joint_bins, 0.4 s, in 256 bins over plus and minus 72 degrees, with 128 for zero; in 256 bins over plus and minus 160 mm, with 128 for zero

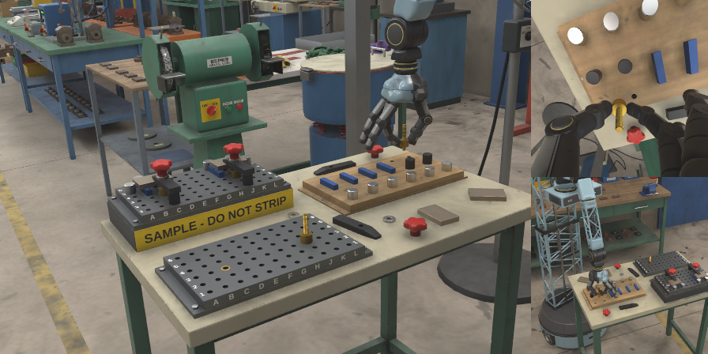R joints 24 67 3 95 -8 18 -62, 672 -247 81, 0 0 -100, 68 73 0, 19, tips 0 -23 175, 30 106 171, 0 20 177, -30 103 172. Torso joints 840. Camera -29 1169 570, 60 -72 -35, -78 -63 -6

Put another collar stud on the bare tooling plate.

116 122 133 139 111 124 112 7 128 128 128 128 125 130 128 128 128 128 127 129 128
